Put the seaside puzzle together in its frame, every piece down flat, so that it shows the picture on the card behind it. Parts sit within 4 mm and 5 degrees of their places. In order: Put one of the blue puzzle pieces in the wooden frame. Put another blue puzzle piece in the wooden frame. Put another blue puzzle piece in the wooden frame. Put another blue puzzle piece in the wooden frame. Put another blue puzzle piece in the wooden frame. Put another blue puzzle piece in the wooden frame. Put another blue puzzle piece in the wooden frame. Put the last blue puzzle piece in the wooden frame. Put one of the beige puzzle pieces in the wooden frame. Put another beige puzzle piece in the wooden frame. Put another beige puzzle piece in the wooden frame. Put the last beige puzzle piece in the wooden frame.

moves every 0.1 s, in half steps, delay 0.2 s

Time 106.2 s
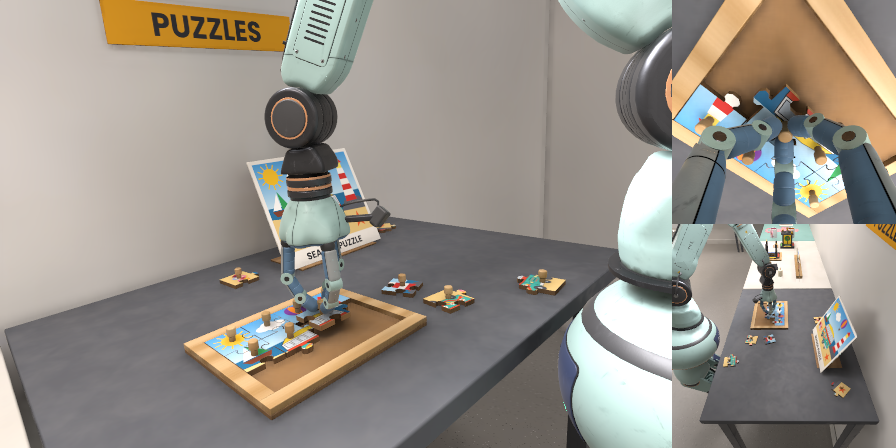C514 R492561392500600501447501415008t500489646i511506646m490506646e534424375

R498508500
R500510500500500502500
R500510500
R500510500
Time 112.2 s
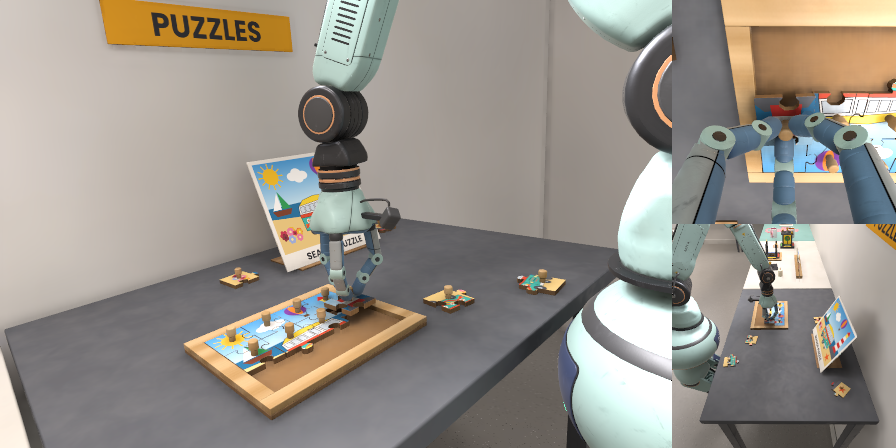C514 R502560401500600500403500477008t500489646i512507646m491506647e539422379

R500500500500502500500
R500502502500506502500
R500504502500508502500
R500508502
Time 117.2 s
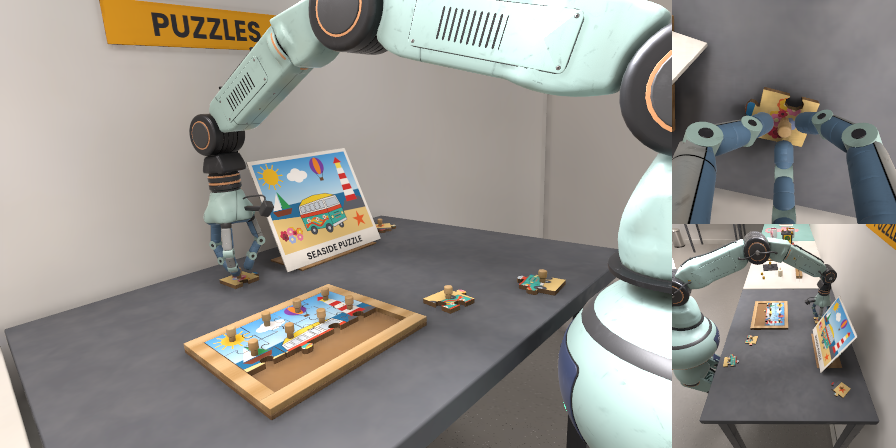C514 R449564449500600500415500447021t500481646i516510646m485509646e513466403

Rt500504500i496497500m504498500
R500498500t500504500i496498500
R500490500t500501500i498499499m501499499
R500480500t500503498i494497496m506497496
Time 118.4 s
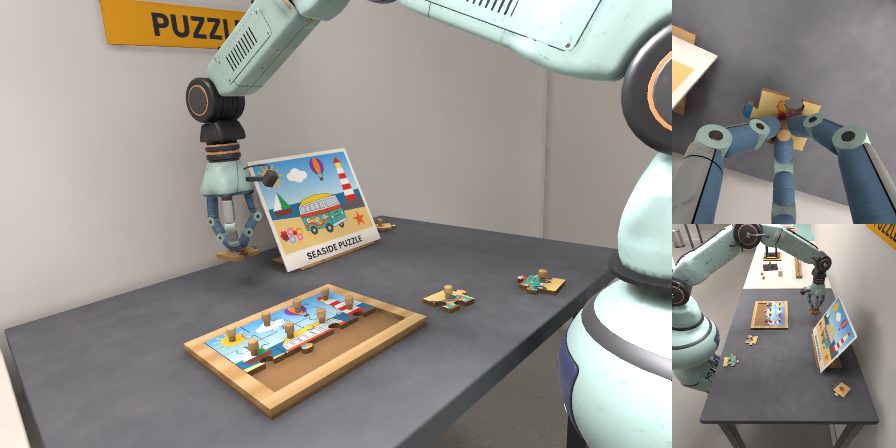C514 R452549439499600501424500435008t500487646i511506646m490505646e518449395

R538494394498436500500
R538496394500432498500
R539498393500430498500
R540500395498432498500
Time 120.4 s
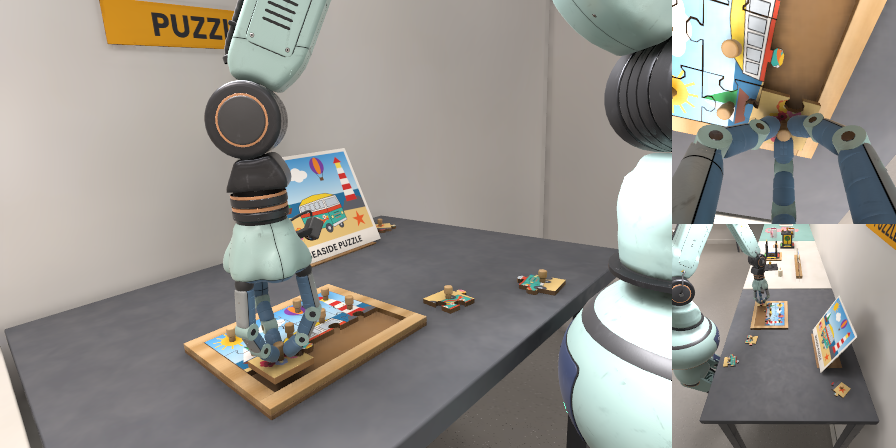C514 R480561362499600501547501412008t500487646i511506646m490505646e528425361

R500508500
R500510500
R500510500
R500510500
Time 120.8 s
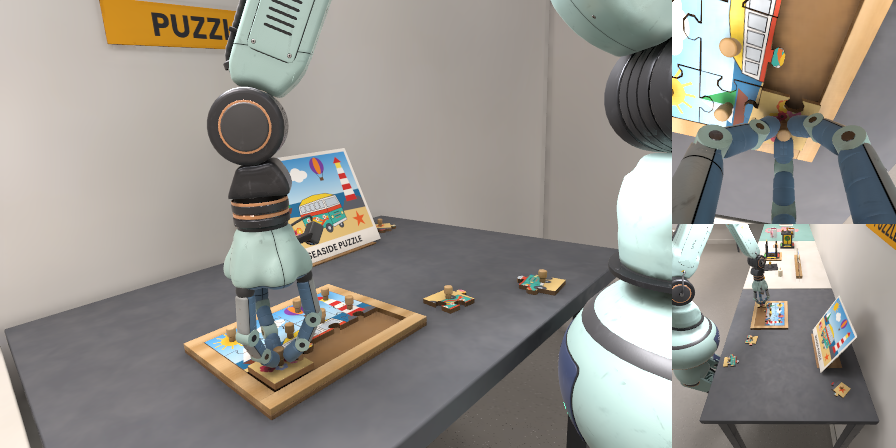C514 R480562362499600502548502412008t500487646i511506646m490505646e527425361

R500508500
hold
hold
R498502500t500505497i493496496m507497496
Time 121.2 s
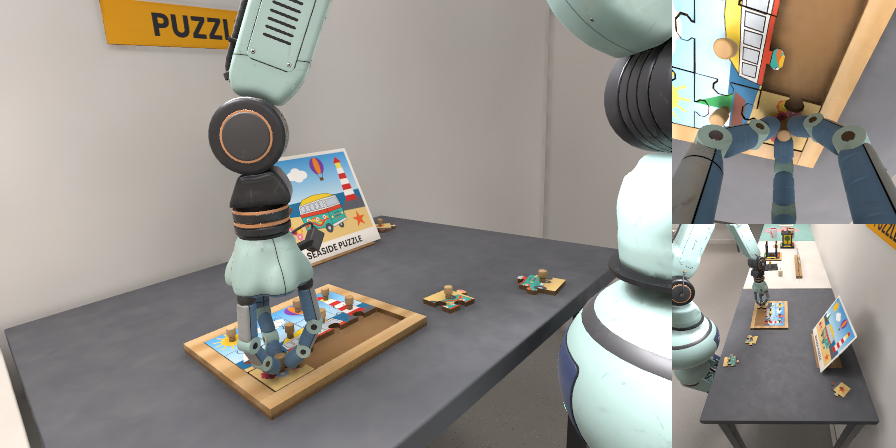C514 R480564362499600502548502412008t500487646i511506646m490505646e525427361

Rt500502499i498499499m502499499
Rt500499500i501500500m499500500
R500500500t500497500i503501500m497501500
R500496500t500495500i504502500m496502500
R500490500t500487500i510506500m488507500
R502476500t500490501m490506501
R505464503i506504501
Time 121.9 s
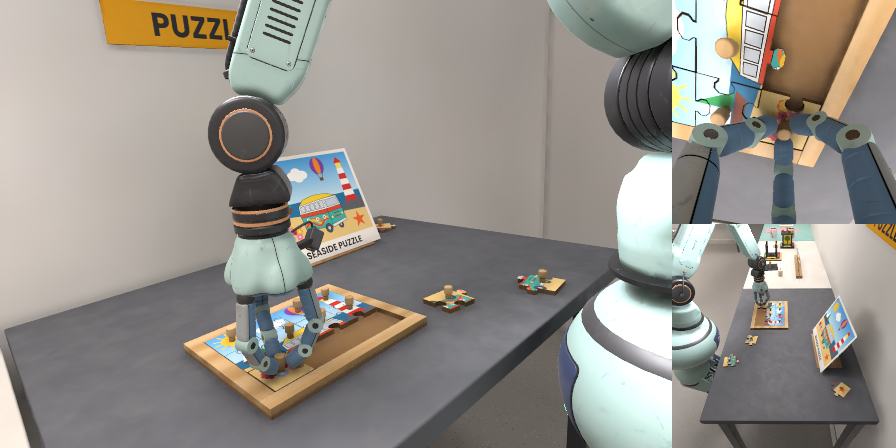C514 R480564362499600502548502412016t500483646i514507646m487507646e526426361

R523458516500504498500i502502500
R545458533500508498500
R566468551500512498500
R581482563497516496500
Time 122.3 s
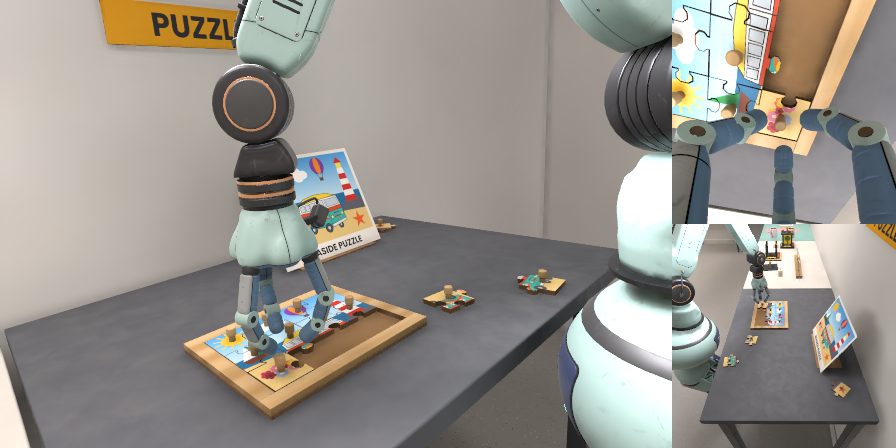C514 R483556365499600502546502411034t500475647i521512647m478512647e532422361

R585492566497520494500
R587494567497522494500
R589496567497522494500
R592500569497522496500
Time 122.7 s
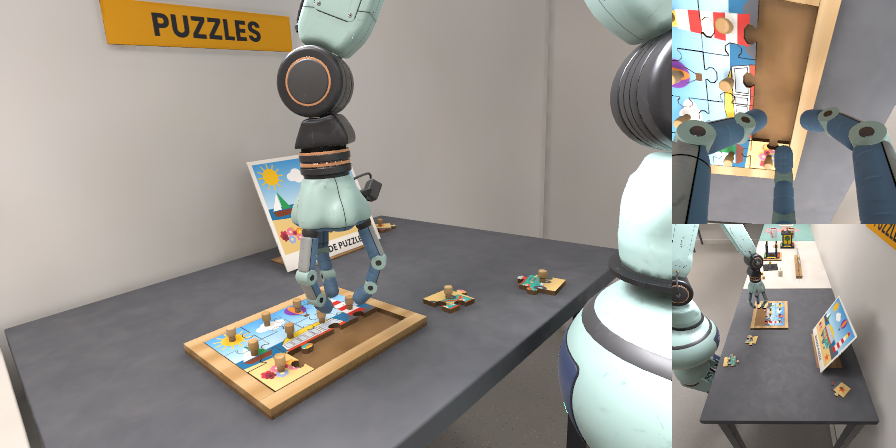C514 R501552378501600499534499406034t500475647i521512646m478512647e543416366

R589504567497522496500
R590506569497522494500
R586508568499518496500
R581512565499514496500
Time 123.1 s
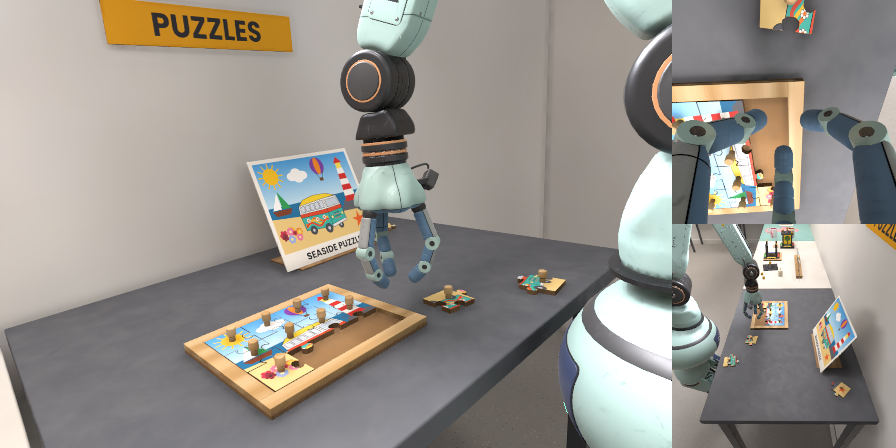C514 R520552393503600496518495402034t500475647i521512646m478512647e552413371

R570516552499508496500
R554522539
R531524525
R512520510
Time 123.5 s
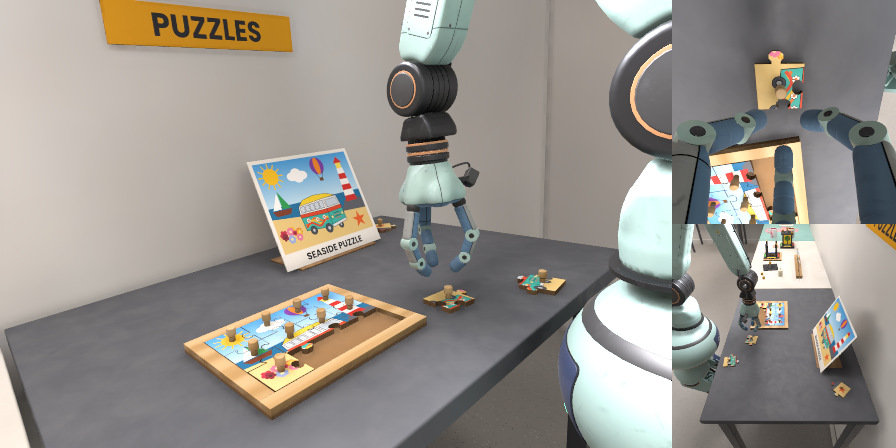C514 R537555406504600494509494401034t500475647i521512646m478512647e556413378

R503512504
hold
hold
R500510500t500505500i497498501m505498500
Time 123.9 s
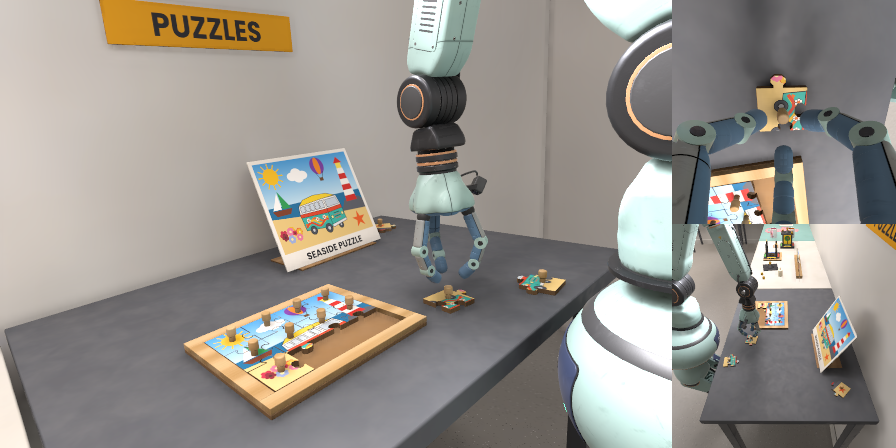C514 R540558408505600495509494401034t500475647i521512646m478512647e555416383

R500520500
R500526500t500505500i496498500m505497500
R500526500t500505500i495497500m505497500
R500522500t500505500i495497500m505497500
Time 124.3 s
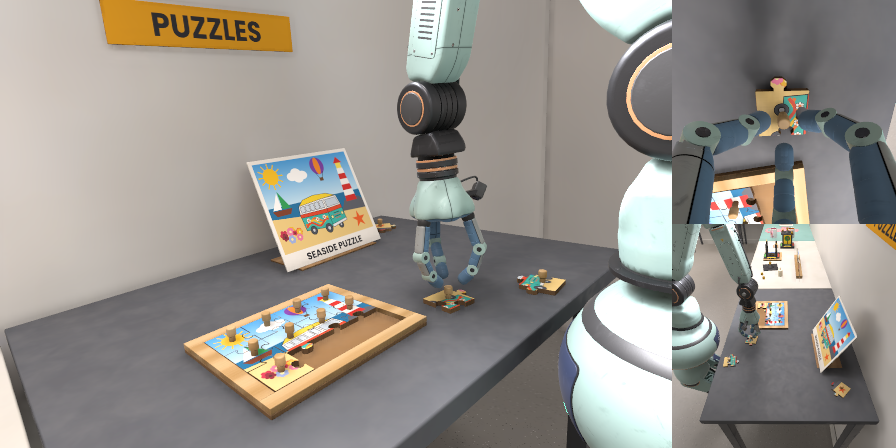C514 R540561408505600495509494401027t500479647i519511647m482511647e554417385

R500514500t500505500i495497500m505497500
R502508498t500505500i495497500m505497500
Rt500505500i495497500m505497500
R500500500t500501499i498499499m502499499
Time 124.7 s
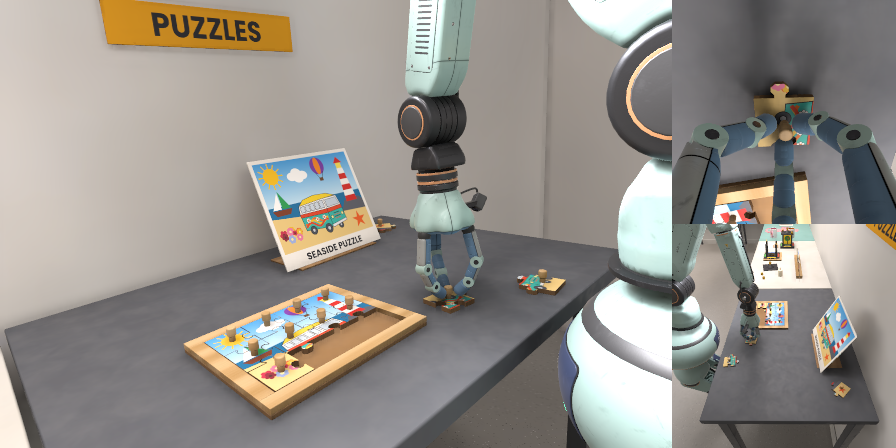C514 R540565408505600495509494401015t500484647i514508647m487507647e550420388

R500498500t500504498i494496497m506496497
R500490500t500507496i490494494m510494494
R500478500t500509496i489494494m511494494
R500460500500504500500
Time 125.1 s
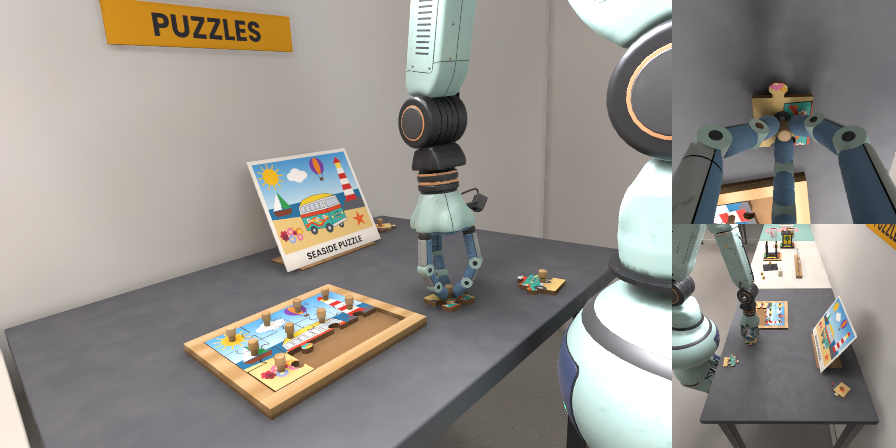C514 R540565408505600495509494401009t500487646i511506647m490506647e550420389

R498444498500512500500
R491438494500532500500m510494494
R479442486500556500500i490494494
R467464476500568500500
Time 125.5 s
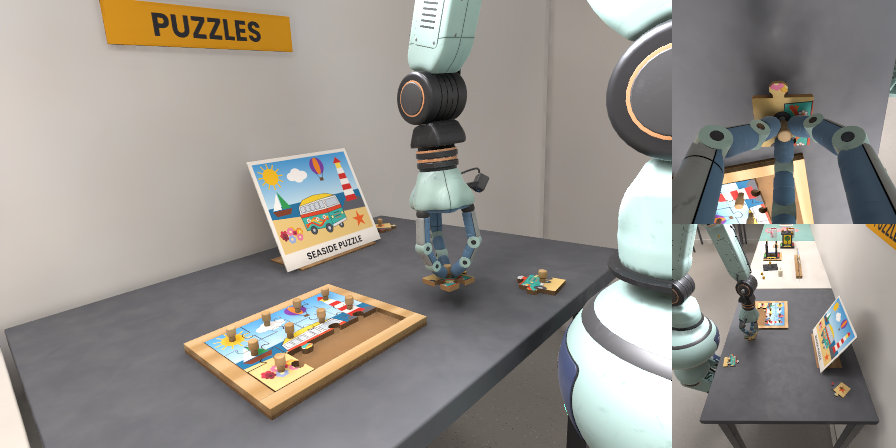C514 R539555407504600495502495400008t500488646i511506646m490506646e556415382

R458482469500572500500
R456492469500572500500
R458496473500572500500
R460496473500572500500
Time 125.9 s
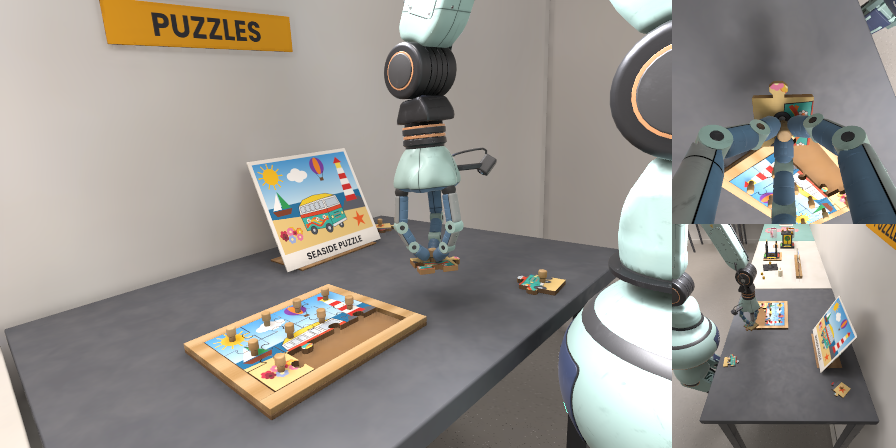C514 R532548402501600494453495412008t500488646i511506646m490505646e560411373

R462496472500574500500
R465498474500574500500
R465498474500574500500
R465498474500574500500
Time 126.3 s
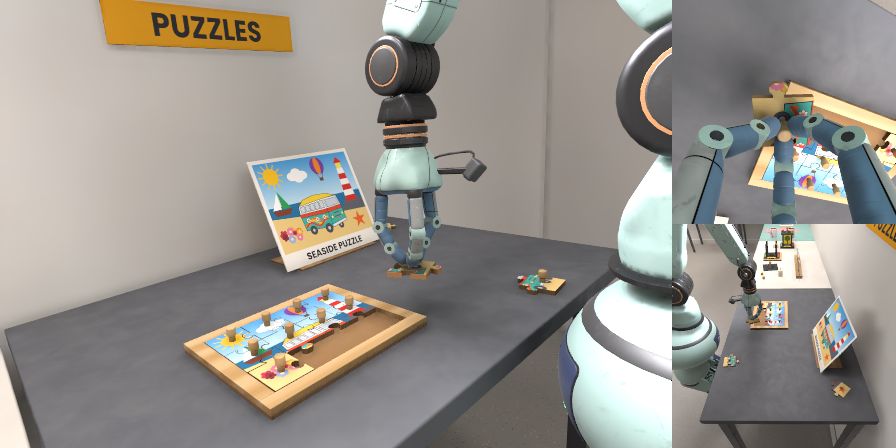C514 R523547396498600495414495449008t500488646i511506646m490505646e559410370

R465500474500574500500
R465500476500572500500
R465500474500574500500
R462500472500574500500
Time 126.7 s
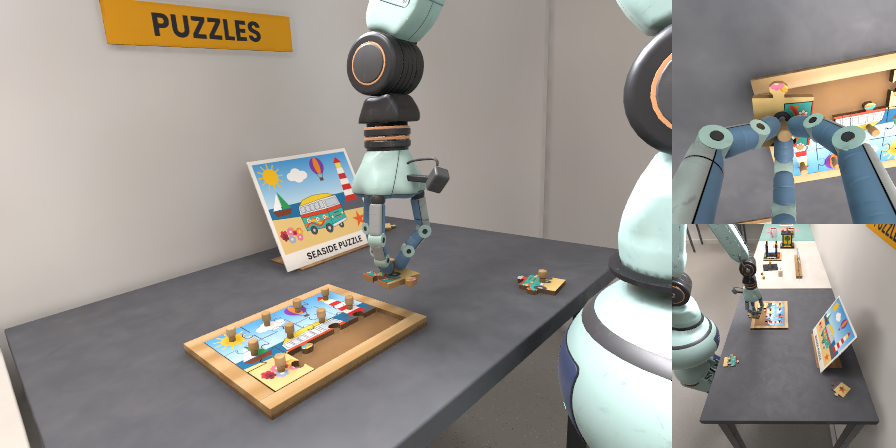C514 R515547390496600497400496502008t500488646i511506646m490505646e557411368

R462502472500572500500
R460502473500574500500
R460504471500574500500
R456504469500574500500
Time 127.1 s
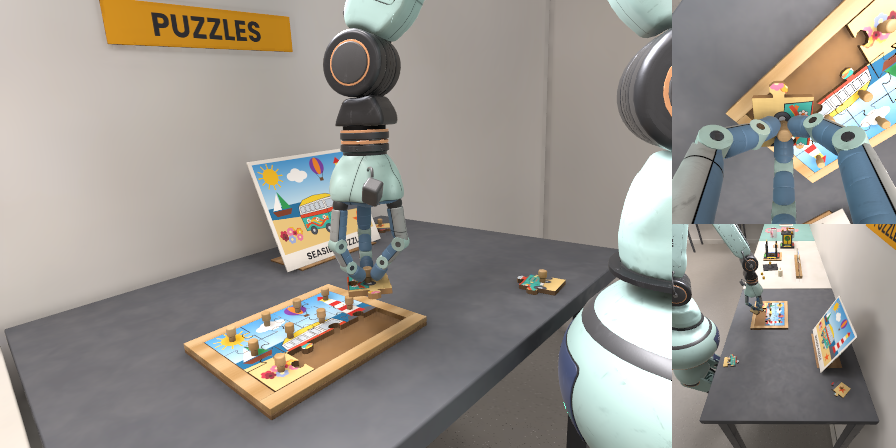C514 R507548384495600500416496554008t500488646i511506646m490505646e554411367

R453506466500572500500
R448512463500570500500
R448522463500560500500
R463540474500538502500
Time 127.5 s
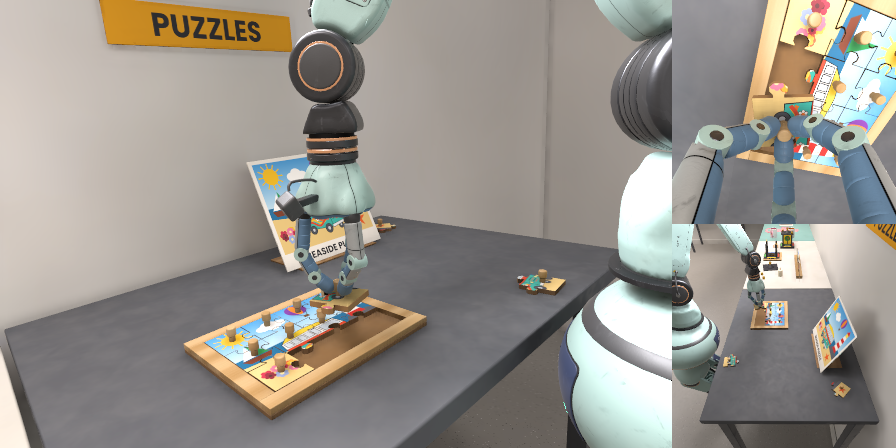C514 R497549377496600502456496590008t500488646i511506646m490505646e548413365

R481552485
R493544495
R498528500
R502512500
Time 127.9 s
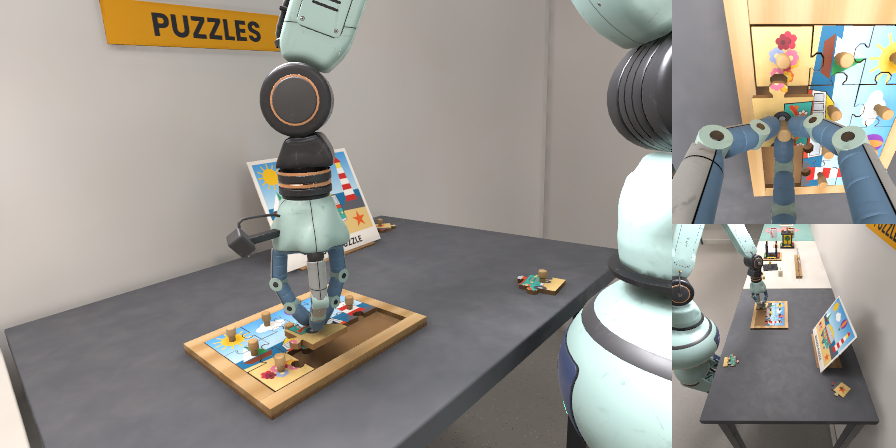C514 R490558372496600503478496597008t500488646i511506646m490505646e537419364

hold
hold
hold
R500504502
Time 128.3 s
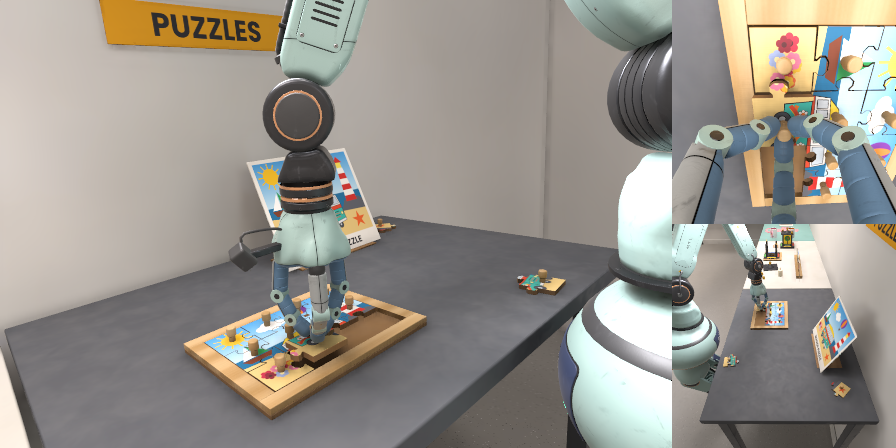C514 R490560372496600503477496597008t500488646i511506646m490505646e534421365

R501508504
R500510502
R500508500
R500510500
R500512500
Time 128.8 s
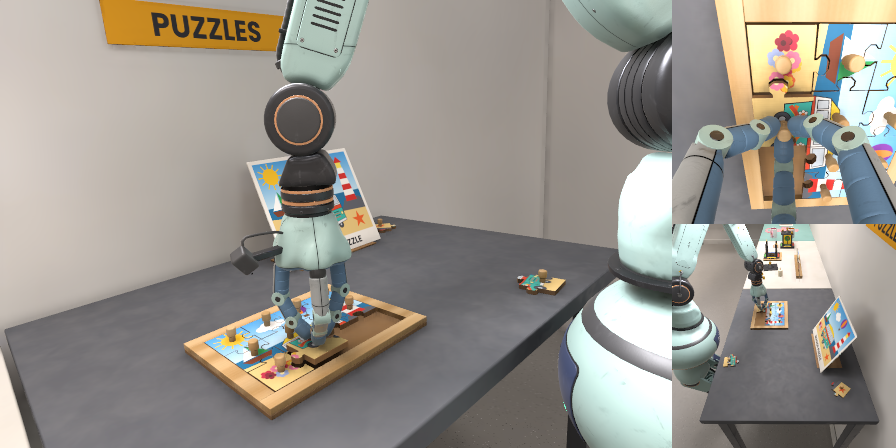C514 R491562372496600503477496597008t500488646i511506646m490505646e533422365

R500510500
R500506500500502500500
R500504500
hold
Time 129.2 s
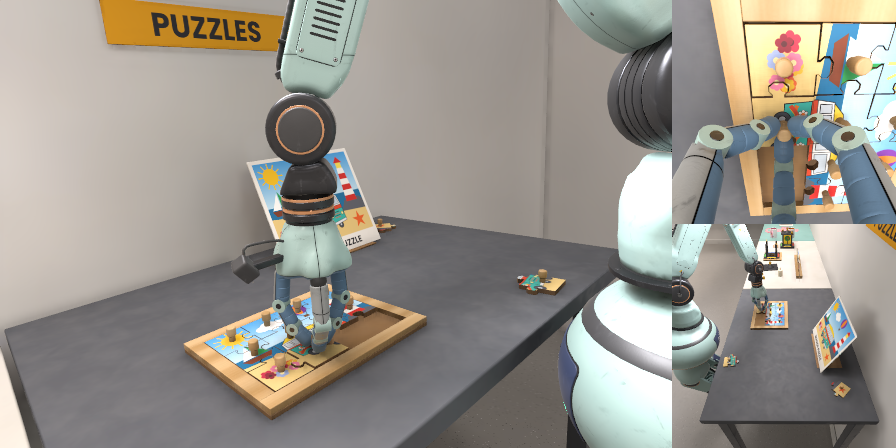C514 R491564372496600503477496597008t500488646i511506646m490505646e531423366

hold
Rt500506497i493495496m508496495
R500502500t500502499i498498499m503498499
Rt500499500i501501500m499501500
R500500500t500497500i503502500m497502500
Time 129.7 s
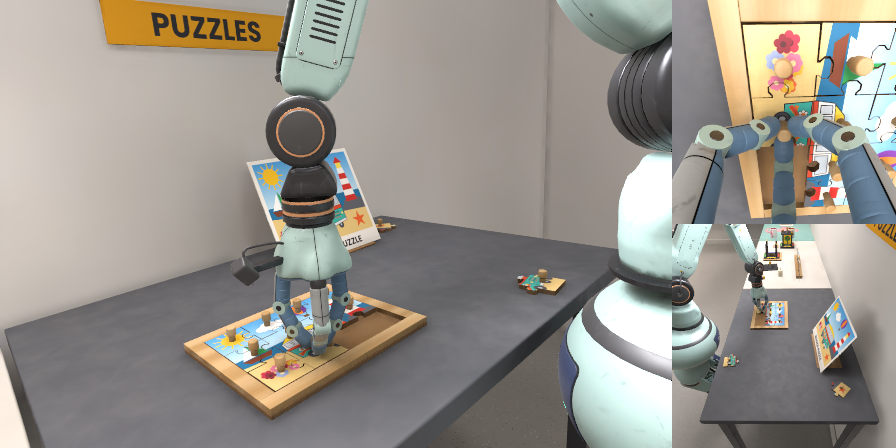C514 R490564372496600503478496598008t500488646i511506646m490505646e531423366

R500496500t500495500i504503500m495502500
R500488500t500487500i510506500m488507500
R500474500t500490500m490506500
R505462505i506503500
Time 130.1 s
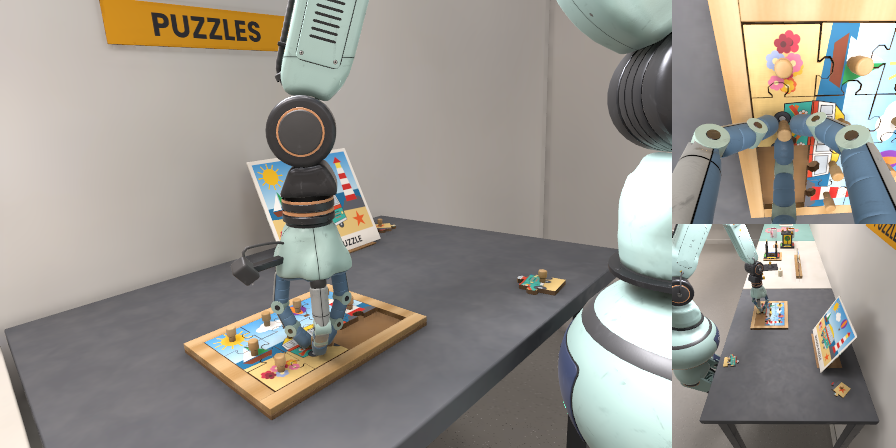C514 R490564372496600503478496598014t500485646i514508646m488507646e531423366

R520458523500504498500
R538460544500508498500
R556470563499514496500
R571482577497518494500
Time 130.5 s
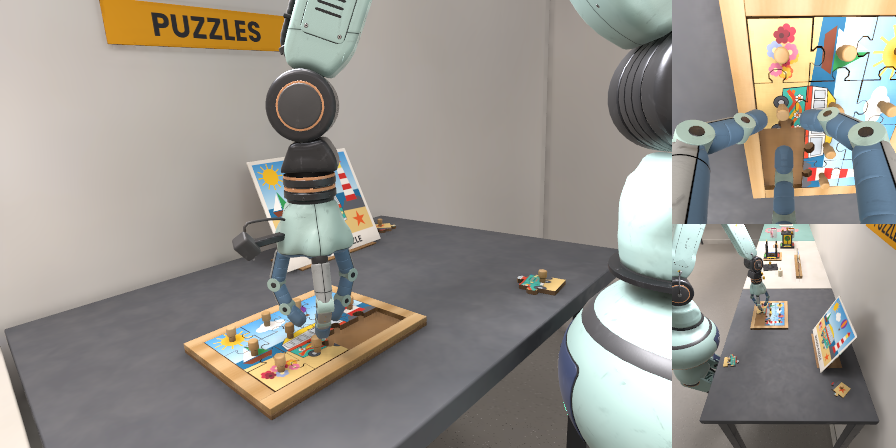C514 R492557374496600503479496598034t500475646i521512646m478513646e538419365

R582490581497524492500
R587492578499526492500
R592494571499528492500
R593494566497530492500
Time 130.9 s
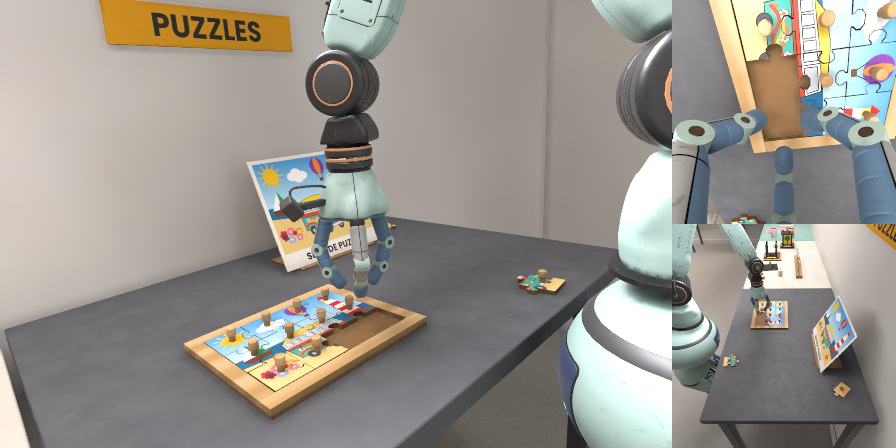C514 R507552390499600501492499600034t500475646i521512646m478513646e548415370

R598498559496530491500
R601500555497530492500
R606502548495530493500
R609504541495528493500
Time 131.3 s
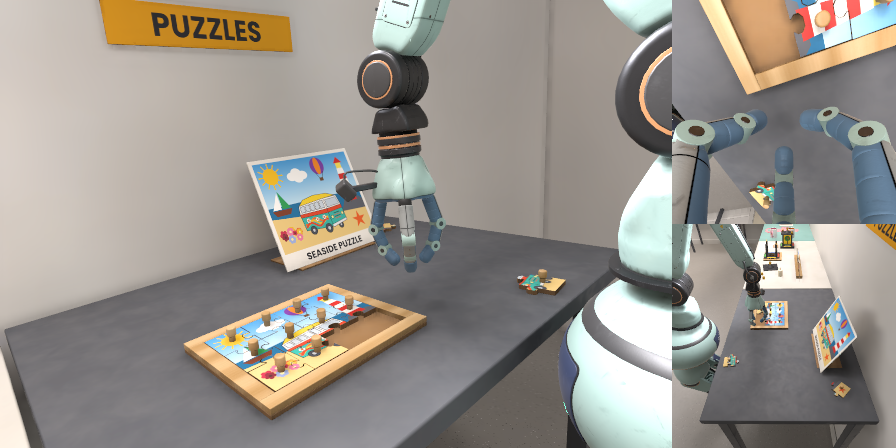C514 R528551404504600498514502599034t500475646i521512646m478513646e556413375

R610506533497526492500
R611508527497524492500
R611510520497520494500
R610514514497516494500
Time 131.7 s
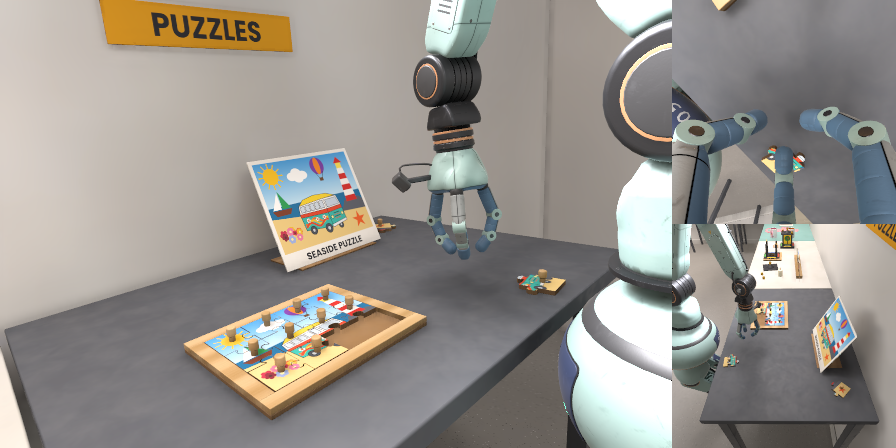C514 R551551413507599492535505594034t500475646i521512646m478513646e562412380

R593518509
R570522506
R542524505
R518522501
